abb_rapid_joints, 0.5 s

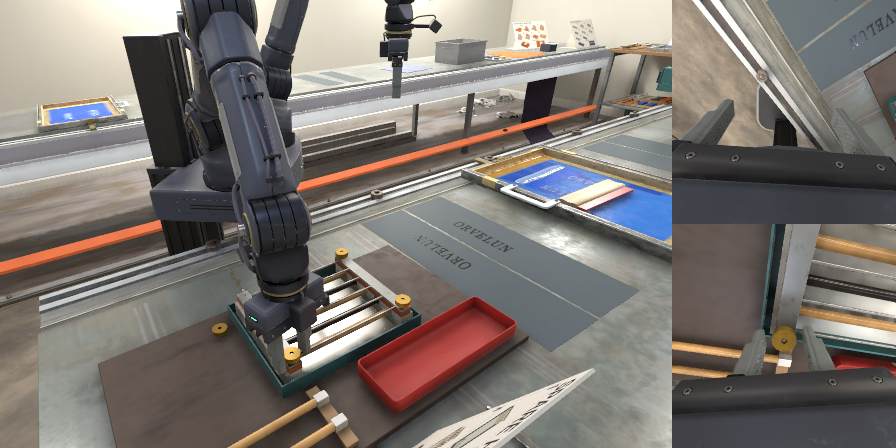R joints 49 36 -15 85 -1 43 154, 300 -621 74, 0 0 -100, 56 83 0, 41. L joints -33 27 -6 88 -16 75 33, 442 57 330, 0 0 -100, 0 -100 0, 110. Torso joints 590. Base. Camera 440 -1064 544, -13 87 -48, 99 13 -3
T_ROB_R: MoveAbsJ [49.2,35.9,-15.2,84.7,-1.4,42.6,154.4], vmax, fine, tool0;
T_ROB_R: g_MoveTo 40.7;
T_ROB_L: MoveAbsJ [-33.4,27.1,-5.6,87.9,-15.6,75.4,33.5], vmax, fine, tool0;
T_ROB_L: g_MoveTo 110.0;
Set_torso [590.2];
Set_base [0.0,0.0,0.0];

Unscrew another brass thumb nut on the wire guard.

T_ROB_R: MoveAbsJ [49.2,36.0,-15.2,84.5,-1.3,42.7,154.4], vmax, fine, tool0;
T_ROB_R: g_MoveTo 0.7;
